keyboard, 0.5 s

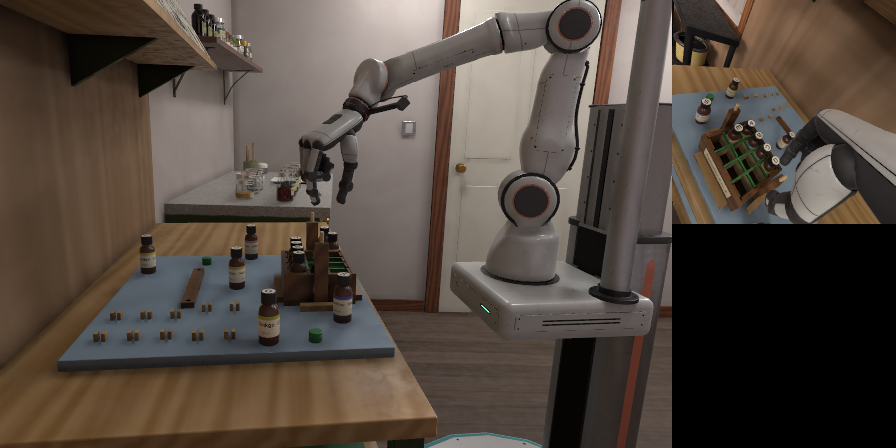R -12 161 1057, -1 100 -2, -82 -2 -57, 26, tips 21 33 177, 22 100 178, 9 61 105, -14 57 93, -30 55 85. Base. Camera 365, 1 21 98, 100 -2 0

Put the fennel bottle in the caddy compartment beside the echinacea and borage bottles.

> d7 f59 w59 e4 x1
